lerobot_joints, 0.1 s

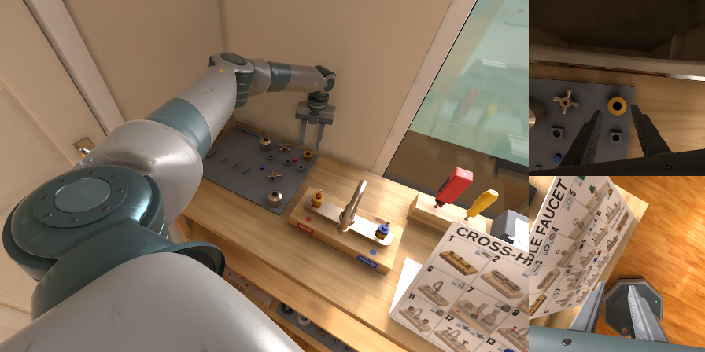R joints 103 58 -95 130 -82 90 -54, 463 -276 307, 1 0 -100, -82 -58 -1, 40. L joints 81 42 -101 52 -85 72 -140, 732 475 86, 0 0 -100, 49 -87 0, 49. Torso joints 773. Base. Head 47 48. Camera 109 58 716, 45 49 -75, 73 -68 0
{"right_j1.pos": 102.9, "right_j2.pos": 58.0, "right_j3.pos": -95.2, "right_j4.pos": 129.9, "right_j5.pos": -81.5, "right_j6.pos": 89.8, "right_j7.pos": -53.6, "right_grip.pos": 31, "left_j1.pos": 80.7, "left_j2.pos": 41.8, "left_j3.pos": -100.7, "left_j4.pos": 52.4, "left_j5.pos": -85.4, "left_j6.pos": 72.2, "left_j7.pos": -139.8, "left_grip.pos": 38, "t1.pos": 772.9, "forward.pos": 0.0, "left.pos": 0.0, "turn_left.pos": 0.0, "pan.pos": 47.3, "tilt.pos": 48.1}

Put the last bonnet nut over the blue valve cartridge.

{"right_j1.pos": 102.9, "right_j2.pos": 58.0, "right_j3.pos": -95.2, "right_j4.pos": 129.9, "right_j5.pos": -81.5, "right_j6.pos": 89.8, "right_j7.pos": -53.6, "right_grip.pos": 31, "left_j1.pos": 80.5, "left_j2.pos": 41.9, "left_j3.pos": -100.6, "left_j4.pos": 52.4, "left_j5.pos": -85.4, "left_j6.pos": 71.9, "left_j7.pos": -141.2, "left_grip.pos": 38, "t1.pos": 772.8, "forward.pos": 0.0, "left.pos": -0.1, "turn_left.pos": 0.0, "pan.pos": 47.3, "tilt.pos": 48.1}
